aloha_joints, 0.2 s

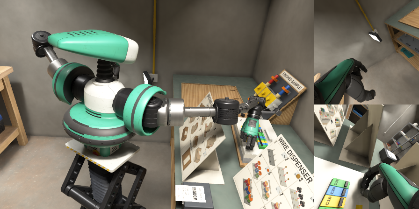R joints 94 56 -108 51 92 -112 165, 427 -546 100, 0 -1 -100, -99 -14 0, 20, tips 15 28 124, 23 63 125, 6 63 125, -10 43 56, -22 42 51. L joints -8 117 21 136 76 -76 95, 404 290 250, 1 -1 -100, -83 -56 0, 38, tips 15 -10 124, 16 -83 126, 7 -44 74, -10 -41 66, -21 -39 59. Torso joints 306. Base. Camera -586 -634 826, 74 46 -49, 54 -84 3
[-0.133, 2.033, 0.359, 2.380, 1.319, -1.327, 1.657, 0.39, 0.015, -0.010, 0.124, 0.016, -0.083, 0.126, 0.007, -0.044, 0.074, -0.010, -0.041, 0.066, -0.021, -0.039, 0.059, 1.634, 0.985, -1.883, 0.893, 1.598, -1.952, 2.875, 0.20, 0.015, 0.028, 0.124, 0.023, 0.063, 0.125, 0.006, 0.063, 0.125, -0.010, 0.043, 0.056, -0.022, 0.042, 0.051, 0.306, 0.000, 0.000, 0.000]

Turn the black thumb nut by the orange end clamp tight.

[-0.134, 2.036, 0.361, 2.380, 1.320, -1.327, 1.659, 0.39, 0.014, -0.010, 0.124, 0.016, -0.084, 0.126, 0.007, -0.044, 0.074, -0.010, -0.041, 0.065, -0.021, -0.039, 0.059, 1.633, 0.988, -1.882, 0.889, 1.601, -1.950, 2.868, 0.22, 0.014, 0.027, 0.124, 0.024, 0.065, 0.125, 0.007, 0.064, 0.125, -0.010, 0.043, 0.055, -0.021, 0.041, 0.052, 0.306, 0.000, 0.000, 0.000]
